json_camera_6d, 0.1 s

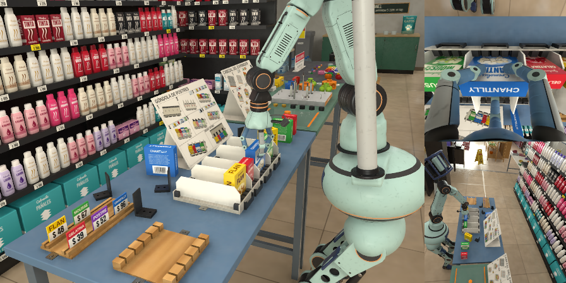R 159 34 1225, 3 93 37, -83 23 -51, 42, tips 0 -27 146, 23 11 145, -29 16 147. Base. Camera 565, -3 -94 -35
{"arm": {"position": [0.159, 0.034, 1.225], "rotation": [0.561, 0.286, -0.777, -0.827, 0.230, -0.513], "gripper": 0.042, "thumb": [0.000, -0.027, 0.146], "index": [0.023, 0.011, 0.145], "middle": [-0.029, 0.016, 0.147]}, "base": [0.000, 0.000, 0.000]}

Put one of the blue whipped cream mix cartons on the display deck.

{"arm": {"position": [0.159, 0.034, 1.226], "rotation": [0.564, 0.282, -0.776, -0.825, 0.230, -0.517], "gripper": 0.044, "thumb": [0.000, -0.029, 0.146], "index": [0.025, 0.013, 0.145], "middle": [-0.031, 0.018, 0.147]}, "base": [0.000, 0.000, 0.000]}
